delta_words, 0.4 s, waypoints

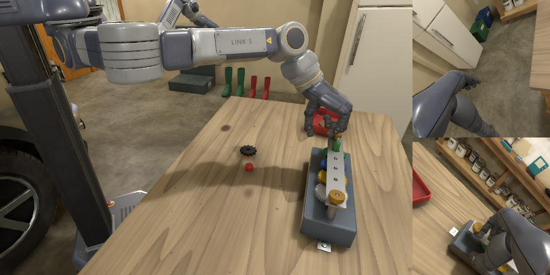R 267 316 499, 0 100 -2, 96 -1 -27, 20, tips 15 17 124, 16 60 122, 6 44 74, -10 41 66, -21 39 59. L 10 241 1108, 0 100 0, -95 0 -32, 96, tips 15 12 123, 21 -106 124, 4 -106 125, -13 -107 122, -28 -104 102. Base. Camera 429, -3 53 85, 100 5 0

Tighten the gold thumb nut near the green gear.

R right 8 up 1 away 8 tipaway 1 ccw 1 tipright 1 open 22t500500500i501545500m500500500r500500500l500500499 L right 2 down 1 away 1 tipaway 0 B500500500
